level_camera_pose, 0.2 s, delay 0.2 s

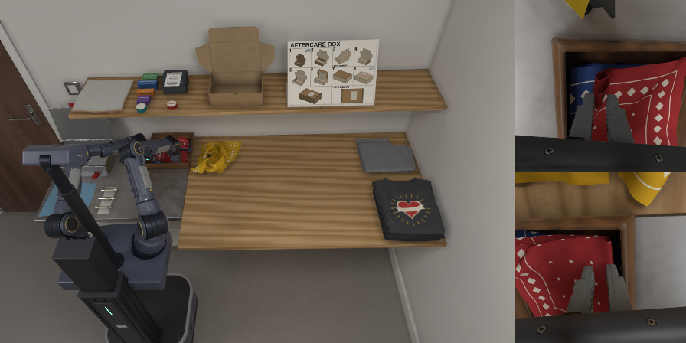R -500 1583 1500, -3 93 38, -2 38 -93, 14. L -650 1581 1514, 4 92 38, 1 -38 92, 13. Base. Camera 2449, -2 75 66, 100 3 0
R375896625497593538498538407014 L337895628504592538501462592013 B500500500

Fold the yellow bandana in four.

R375890622497593538498538407014 L337890624504592538501462593013
